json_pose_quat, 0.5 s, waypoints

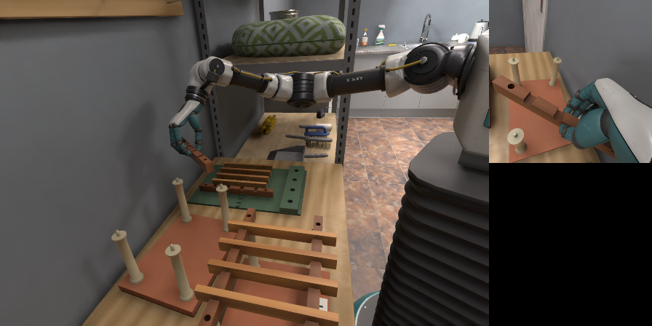R 464 -607 276, 6 34 -94, 98 -18 -1, 14, tips 16 33 124, 21 61 125, 4 61 125, -13 60 122, -27 59 109. Base. Camera 794 4 583, -57 -67 -47, -73 68 -9
{"arm": {"position": [0.464, -0.607, 0.276], "rotation": [0.115, -0.757, -0.629, -0.133], "gripper": 0.014, "thumb": [0.016, 0.033, 0.124], "index": [0.021, 0.061, 0.125], "middle": [0.004, 0.061, 0.125], "ring": [-0.013, 0.060, 0.122], "little": [-0.027, 0.059, 0.109]}, "base": [0.000, 0.000, 0.000]}

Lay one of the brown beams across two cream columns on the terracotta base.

{"arm": {"position": [0.543, -0.564, 0.288], "rotation": [0.069, -0.863, -0.483, -0.126], "gripper": 0.000, "thumb": [0.015, 0.044, 0.121], "index": [0.020, 0.055, 0.123], "middle": [0.004, 0.059, 0.124], "ring": [-0.013, 0.057, 0.121], "little": [-0.027, 0.059, 0.110]}}
